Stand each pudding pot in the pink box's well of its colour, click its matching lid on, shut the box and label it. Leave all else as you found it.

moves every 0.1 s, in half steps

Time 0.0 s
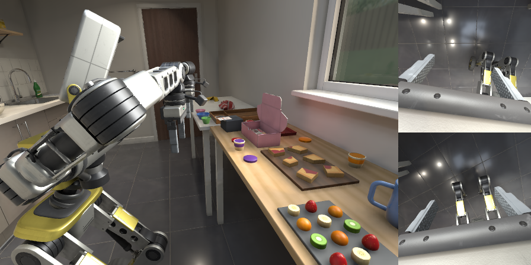C519 R482559391500600500491500400110e466515322 L487558484500600500491500400110e423517514

hold
R500496500 L500496500
R500482500e500482500 L500482500e500482500
R500466500e500464500 L500466500e500464500
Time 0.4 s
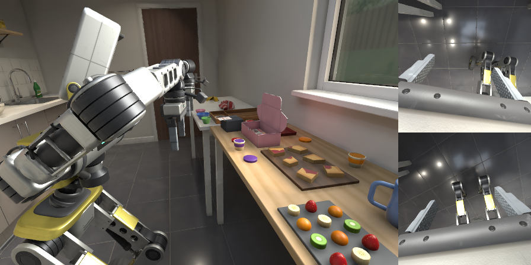C519 R482556391500600500491500400110e466514322 L487555484500600500491500400110e423515514

R500454500e500456500 L500454500e500456500
R500448500e498456501 L500448500e501454497
R500452500e498458501 L500454500e499456498
R500460500e500460500 L500460500e500460500
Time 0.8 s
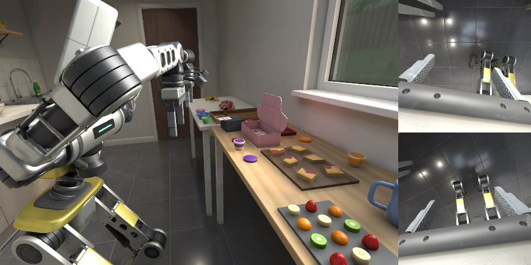C519 R482546391500600500491500400110e466504322 L487544484500600500491500400110e423505513

R500462500e500460500 L500462500e500460500
R500470500e502462499 L500468500e501464502
R500484500e504474498 L500484500e500476504
Le501492502
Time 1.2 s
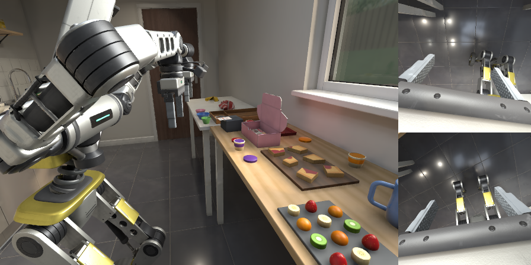C519 R482540391500600500492500400110e466496322 L487539484500600500491500400110e423497514

hold
L500498500
hold
hold
hold
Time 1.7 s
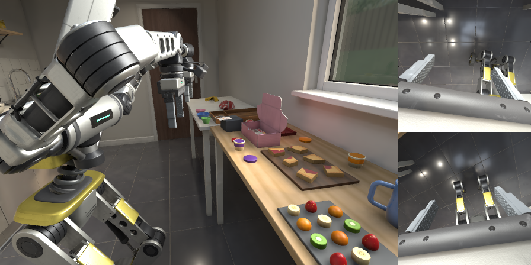C519 R482540391500600500491500400110e466496322 L487539484500600500491500400110e423498514

L504502500499502498500
L510508498499506494500
L514512498500508489500
L521514498498512486500e495514509
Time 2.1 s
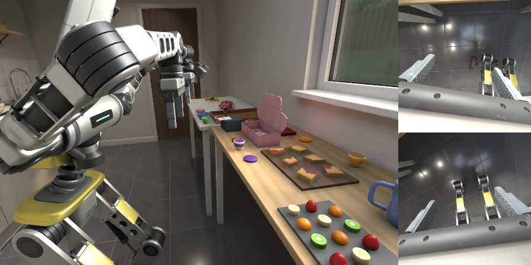C519 R482540391500600500491500400110e466496322 L490541483506600500487501401110e423499515

L529518496498516481500e495514509
L534520492499520477500e496520511
L539520490500522474500e495526513
L544520486500526470500e497530514
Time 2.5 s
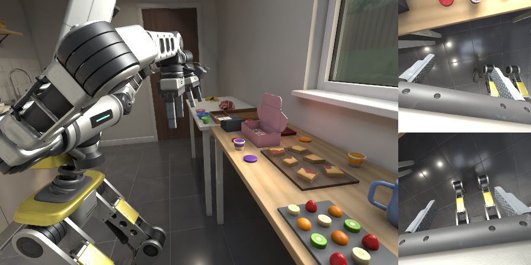C519 R482540391500600500491500400110e466496322 L498545482524597497471504404110e422503517

L549516481502532464500e496534515
L553512475504536459500e496536515
L556504467506538454500e497538514
L558496462508540449500e499540513
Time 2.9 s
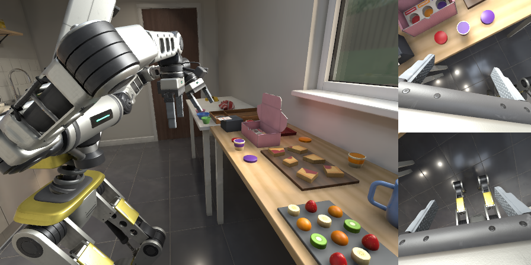C519 R482540391500600500491500400110e466496322 L510547476552585490449521417110e421511520

L557486456511544445500e499542513
L555472450518546440500e501544513
L550462448523544436500e502540510
L542452450524542435500e502530506
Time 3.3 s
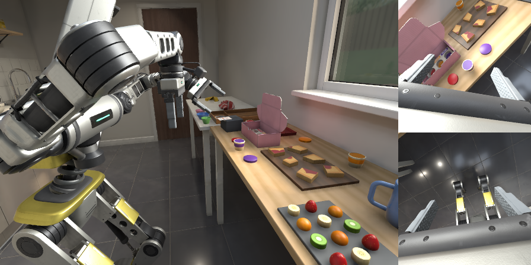C519 R482540391500600500491500400110e466496322 L521541465580556477443558442110e422519522

L532442452526542434500e502528504
L523436453530540433500e503528503
L514432452532536432500e504530505
L504430453533534429500e507528501
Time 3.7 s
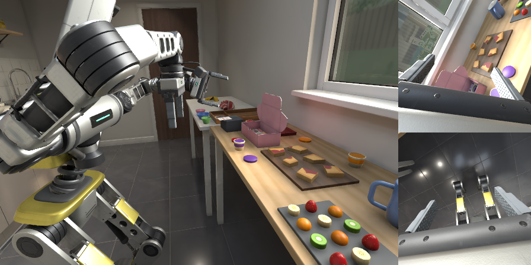C519 R482540391500600500491500400110e466496322 L526526454590519460470592475110e422526523

L495426452534536427500e504530505
L483428451538538425500e512532503
L473436446541536422500
L461446440542538419500
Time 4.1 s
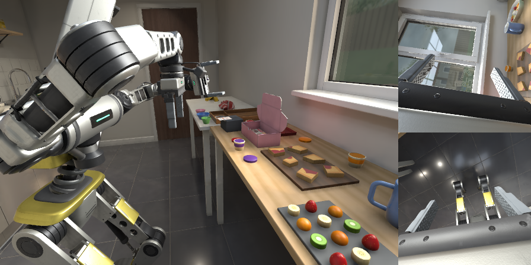C519 R482540391500600500491500400110e466496322 L521511442575485436525597506110e425532523

L454464437544540420500
L448488433549540420500e539530494
L442512429553540421500e542524491
L440536432555542424500e546520487
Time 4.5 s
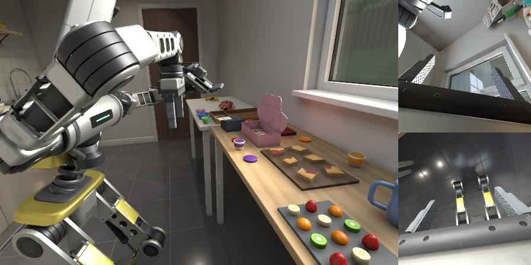C519 R482540391500600500491500400110e466496322 L509511427538480410579558521110e433539522

L444562439557542430500e548516484
L450580450560542433500e546506485
L458594463563542438500e547496482
L470602480565542444500e548492480
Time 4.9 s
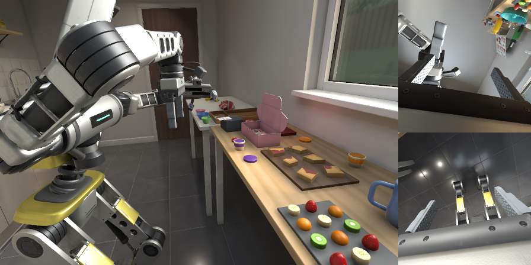C519 R482540391500600500492500400110e466496322 L499529417504515401600504505110e443541518

L481608497565540448500e542486482
L491606515565538453500e538484482
L503596532565538459500e541480478
L513584545565534464500e537472480
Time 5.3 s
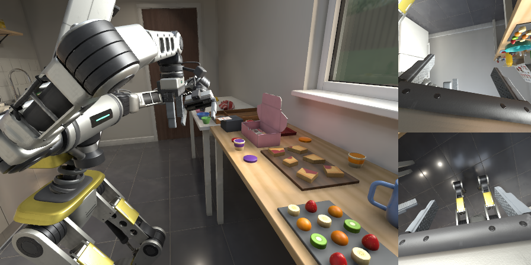C519 R482540391500600500491500400110e466496322 L498552422490562422592476470110e452537513

L519570555563530469500e533474480
L525556563561526474500e526470480
L526542567556522478500e524470481
L526528567551520482500e521474482
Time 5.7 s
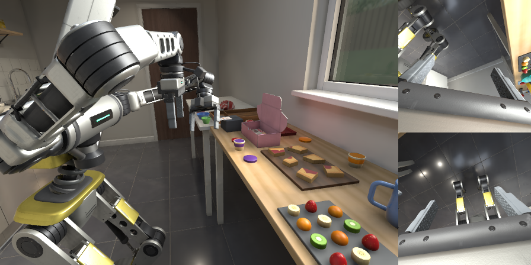C519 R482540391500600500491500400110e466496322 L503563436493591459579480442110e458531509

L525516563548516486500e519476483
L523506560543512488500e515476485
L520500552535508491500e511480489
L516498543530506494500e509480490
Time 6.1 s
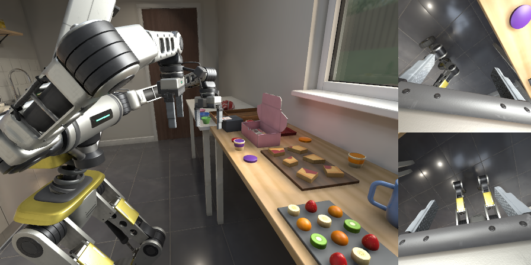C519 R482540391500600500492500400110e466496322 L508564449498599489572494431110e461526507

L512496534524504494500
L510494524516504497500
L506496513510502498500
hold
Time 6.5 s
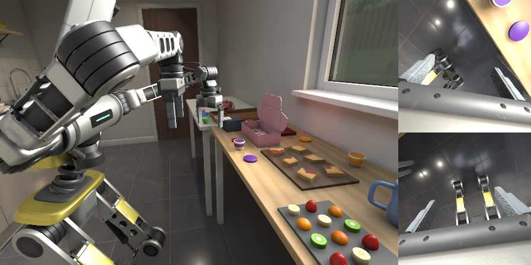C519 R482540391500600500491500400110e466496322 L510563453500600500571500429110e463524505

L500500500
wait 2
L500500500 B500500501
B501500505
B503500511
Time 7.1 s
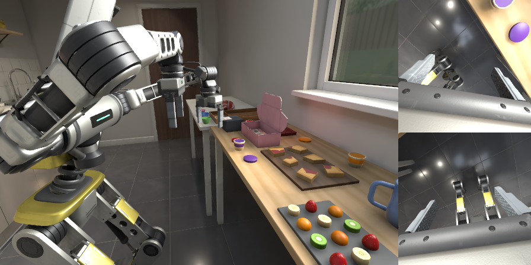C519 R483540392500600500493500400110e467496322 L510563454500600500572500430110e462524506

B505500518
B506500524
L499500503 B507500530
B509500536
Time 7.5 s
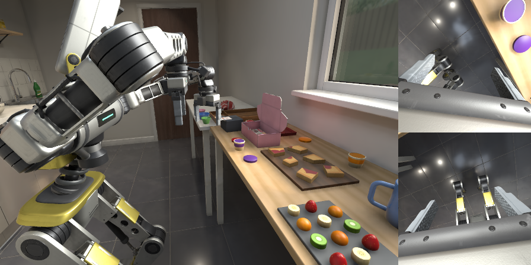C519 R485540399500600500501500400110e475496327 L507563463500600500577500436110e456524510

R501500502 B511501542
R501500502 B512501548
B513501553
B514500557
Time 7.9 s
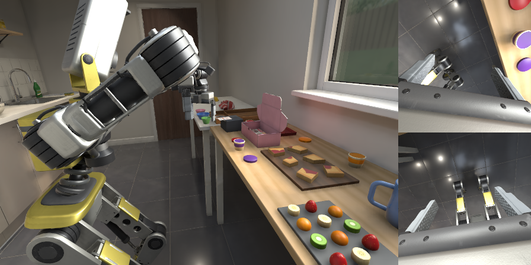C519 R489540413500600500516500401110e489496339 L501563480500600500586500449110e444524517

B515501562
B516501566
R499500503 L499500503 B517501570
B518501573
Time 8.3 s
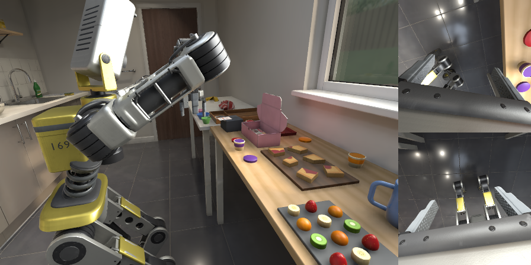C519 R491540432500600500536500407110e505496359 L488563500500600500595500468110e425524525

B519501576
B520501578
B520502580
B520502581
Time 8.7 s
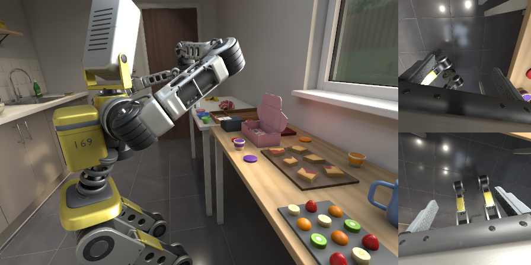C519 R488540454500600500558500419110e520496387 L469563519500600500600500492110e402524528

B520502582
B520501582
B520501582
B520502582
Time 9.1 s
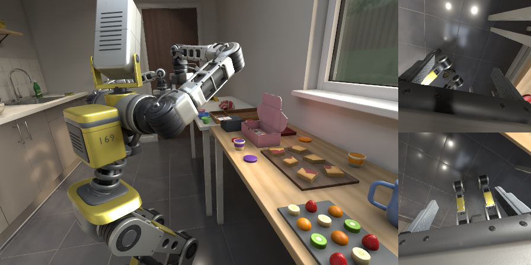C519 R479540476500600500577500436110e527496419 L444563534500600500598500518110e377524525

B520502580
B520501578
B519501576
B518501574
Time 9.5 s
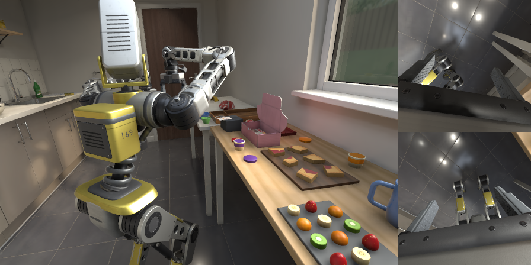C519 R466540493500600500590500456110e526496450 L418563541500600500591500541110e355524517

B517501570
B517501566
B516501563
B514501559
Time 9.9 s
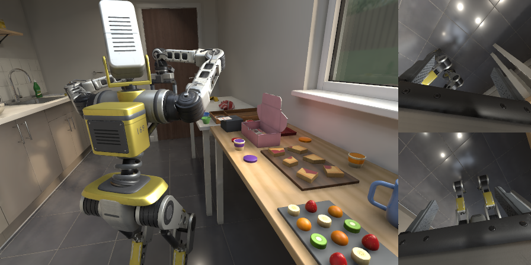C519 R452540506500600500597500476110e519496476 L395563543500600500581500559110e338524506

B513501553
B512501548
B511500543
R502500499 L502500499 B509500537
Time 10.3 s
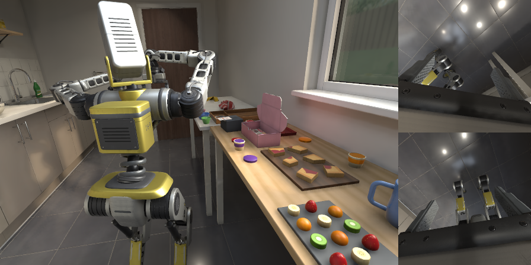C519 R440540512500600500599500490110e511496494 L379563541500600500572500570110e327524495

B507500531
B506500524
B505500518
L501500502 B503500512
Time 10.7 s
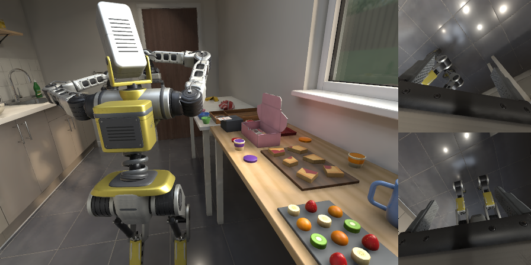C519 R435540515500600500600500497110e506496502 L371563539500600500567500575110e322524489

B501500506
L502500499 B501500499
B504500492
B507500484
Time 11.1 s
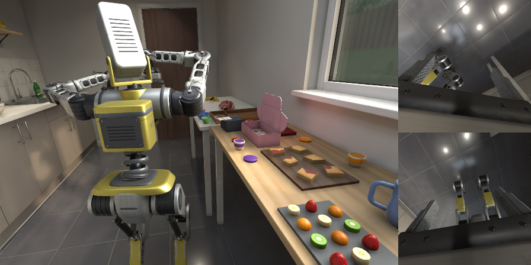C519 R436540516500600500600500496110e506496503 L373563541500600500567500574110e322524490

B510500477
R503500501 L501500502 B513500470
B516499463
B518499456
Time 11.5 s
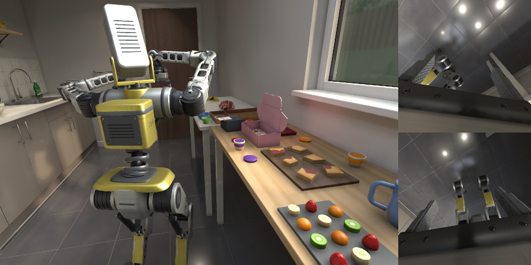C519 R445540522500600500599500486110e513496502 L385563553500600500575500567110e329524506

B521499450
B523499445
B525499440
L503500501 B527498435
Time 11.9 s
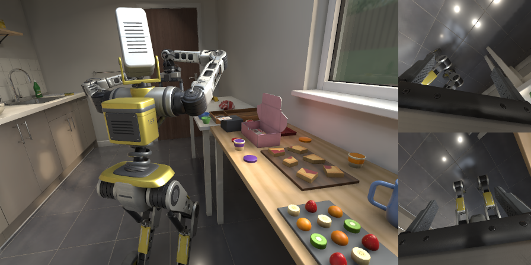C519 R463540529500600500595500468110e525496498 L409563571500600500585500552110e344524533

R502500499 L502500499500502500500 B530498430
B531498427
B532498424
B533498422
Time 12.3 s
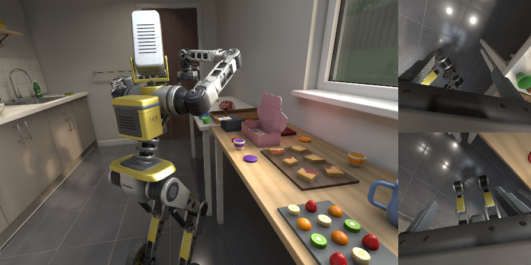C519 R487540534500600500585500447110e540496490 L444563587500600500595500531110e372524565

L503500501 B534497420
B534497419
B534497418
B534498419
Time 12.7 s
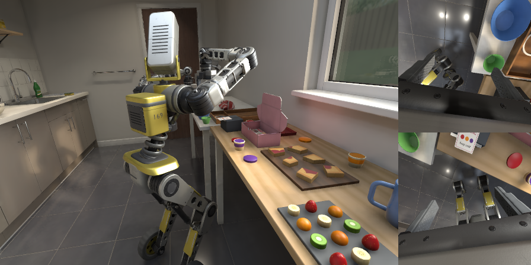C519 R514540533500600500569500428110e554496477 L486563595500600500600500506110e411524591

B534498420
B533497421
B532497424
L499498498 B530498427
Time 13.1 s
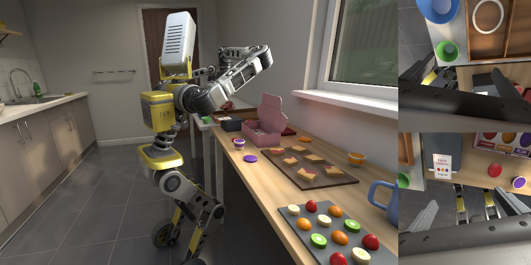C519 R539540525500600500550500413110e564496461 L527563592500600500598500482110e453524607

B529498430
B527498435
B526499440
B523499445
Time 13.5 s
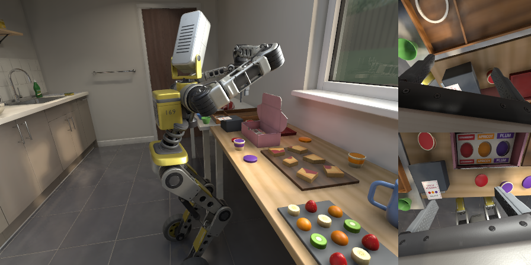C519 R557540515500600500531500405110e570496446 L558563583500600500593500462110e490524612

B521499450
L498500501 B518499456
R498500501 B516500463
B513500470
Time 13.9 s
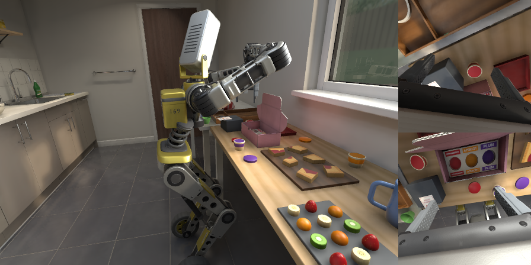C519 R568540507500600500519500402110e571496436 L578563574500600500587500451110e516524611

B510500477
R500500500 B506500484
L498500501500498500500 B503500491
R499500503
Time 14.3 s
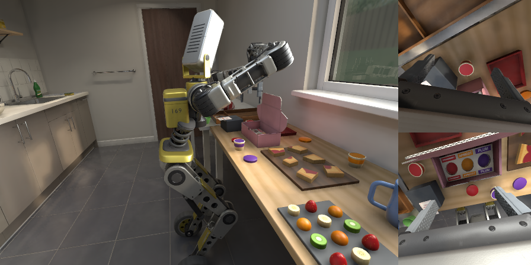C519 R571540504500600500515500401110e572496432 L584563570500600500585500448110e526524610

L498500501
hold
hold
hold
R487518484494526501460 L494484487500524496460
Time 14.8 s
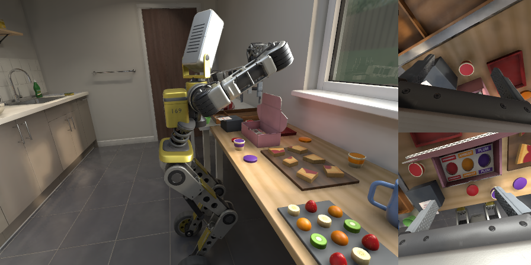C519 R571540504500600500515500401110e572496432 L583563570500600500585500448110e525524610

R473538468487554499460 L489468474499550492460
R463550459483570496471 L485462465500568489460
R458558453482578493500e485478489 L483470461503578486486
R457560451480582489500e482474494 L483494460504582485500
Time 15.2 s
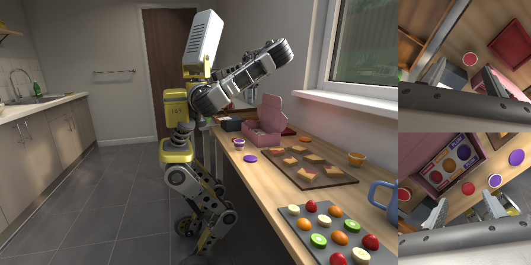C519 R563551495500599488465489407067e570493430 L581556563508600499551495414068e525522610

R457558451479584487500e484476503 L483522461506580484500
R457560451480584484500e482476510 L484556463507574486500
R455560452481584480500 L486578467508566488500
R457558451479582476500 L489576474507550491500
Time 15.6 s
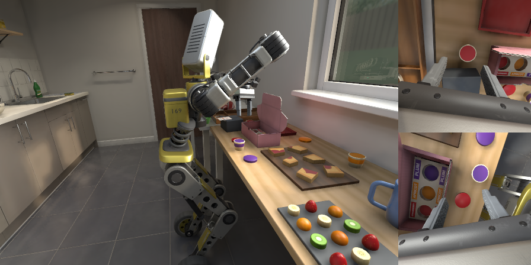C519 R554565484500596473415485449067e566488432 L577567555518598497495498400066e523527612

R458556453479578476500 L493560483504532494500
R463548459483568477500e481478536 L497534493503516497500
R471538469487552480500e480480535
R483522481493530488500e490490522 L500500500
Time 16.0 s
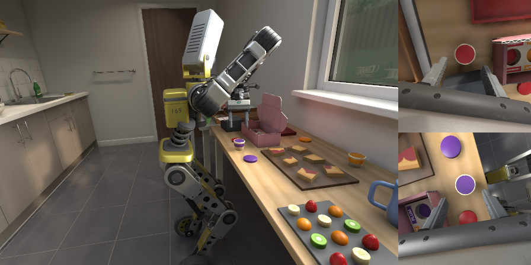C519 R546576475499592460400498498067e562483440 L576575553520598496480501402066e522530612

hold
L500500500
hold
R502502499
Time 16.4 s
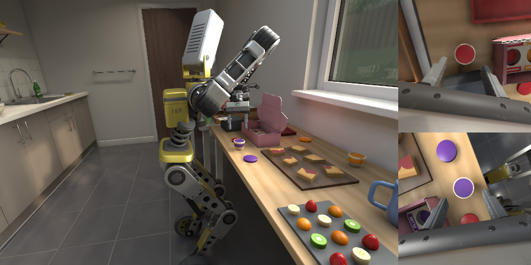C519 R545576474499591459400500503067e561483441 L576575553520598496480500402066e522530612

R502522490
R504544483
R503552481
R500552480
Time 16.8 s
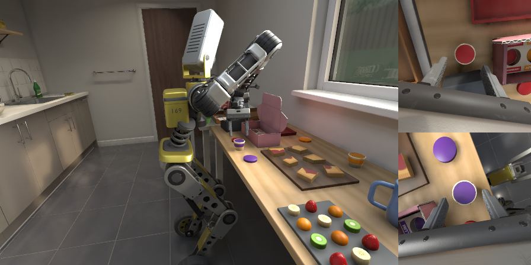C519 R546586470499591459400500503067e564486442 L576575553520598496480500402066e522530612

R500546480
R499536483
R500520489
R501506497
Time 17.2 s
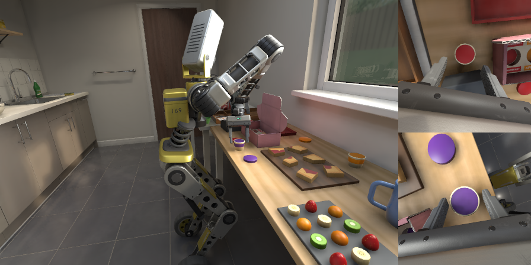C519 R546592467499591459400500503067e567490444 L576575553520598496480500402066e522530612

hold
R501500502500500500497
hold
R500500500500500500497
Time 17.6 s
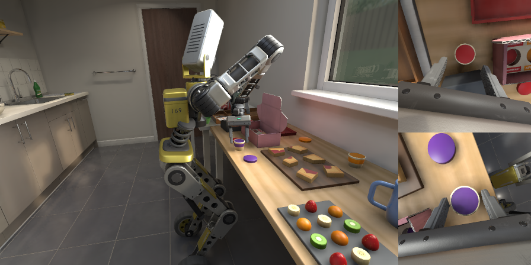C519 R546592468499591459400500503061e567490444 L576575553520598496480500402066e522530612

hold
R500500500500500500497
hold
R500500500500500500497
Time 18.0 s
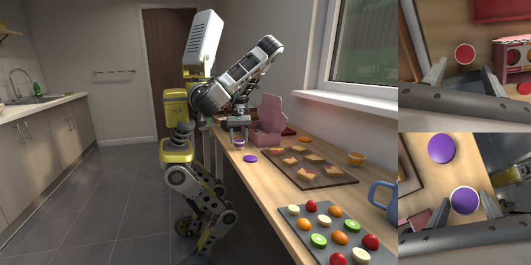C519 R546592468499591459400500503055e567490444 L576575553520598496480500402066e522530612

hold
R500500500500500500497
hold
R500500500500500500497
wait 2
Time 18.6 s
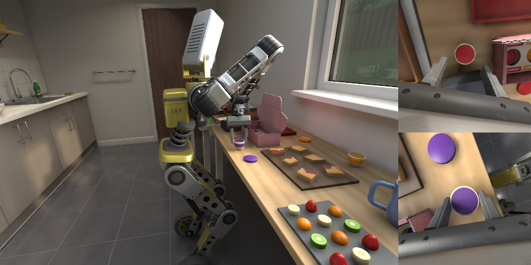C519 R546592468499591459400500503052e567490444 L576575553520598496480500402066e522530612

R505470502500498500500
R513440505502492499500
R534426514504476500500
R559426525504460500500e481478456
